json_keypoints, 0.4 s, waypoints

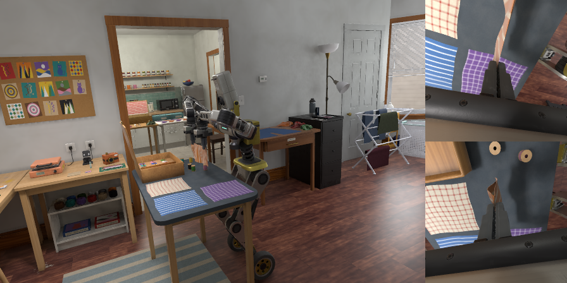R 322 -82 1035, 0 0 -100, -99 -11 0, 2. L 303 97 1034, -1 0 -100, -99 -11 1, 2. Base. Camera 817 1611 1416, -35 -91 -21, -93 37 -7
{"right": {"points": [322.3, -83.0, 1154.9, 333.1, -81.2, 1034.9, 311.4, -83.7, 1034.9]}, "left": {"points": [304.3, 97.1, 1154.0, 292.1, 95.5, 1034.2, 314.0, 98.0, 1033.9]}, "base": [0.0, 0.0, 0.000]}

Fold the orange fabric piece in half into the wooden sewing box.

{"right": {"points": [373.3, -105.3, 1156.9, 379.6, -103.1, 1036.6, 360.3, -108.5, 1037.2]}, "left": {"points": [330.0, 70.1, 1155.7, 313.2, 65.3, 1036.6, 332.4, 70.7, 1035.4]}, "base": [0.1, 0.0, 0.000]}
